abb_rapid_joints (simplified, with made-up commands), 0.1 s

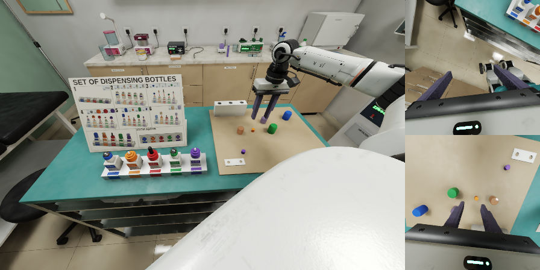R joints 110 88 -107 92 -89 93 34, 380 -551 96, 0 1 -100, 51 86 1, 50. L joints 122 71 -90 121 115 -110 55, 330 310 250, 0 0 -100, 0 -100 0, 128. Torso joints 370. Base. Head -36 46. Camera 135 -47 480, 56 -41 -72, -59 -81 0
T_ROB_R: MoveAbsJ [110.0,88.1,-107.0,91.6,-88.8,92.9,33.9], v10, fine, tool0;
T_ROB_R: g_MoveTo 50.3;
T_ROB_L: MoveAbsJ [121.7,70.7,-89.8,120.6,115.4,-109.9,54.6], v10, fine, tool0;
T_ROB_L: g_MoveTo 128.0;
Set_torso [370.2];
Set_base [0.0,0.0,0.0];
Set_head [-35.9,46.0];

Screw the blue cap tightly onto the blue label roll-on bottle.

T_ROB_R: MoveAbsJ [108.3,88.2,-106.0,82.5,-89.9,92.4,15.2], v400, fine, tool0;
Set_base [-0.2,0.0,0.0];
